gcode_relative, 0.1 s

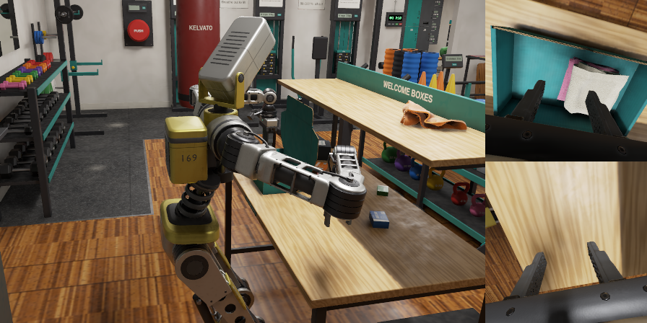R 366 -184 131, 0 0 -100, 100 0 0, 59. L 341 488 175, 0 2 -100, 0 100 2, 59. Base. Camera -219 -1322 750, 23 92 -33, 97 -24 2

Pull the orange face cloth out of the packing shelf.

T2 G91 G1 X-0.4 Y-0.2 Z2.3
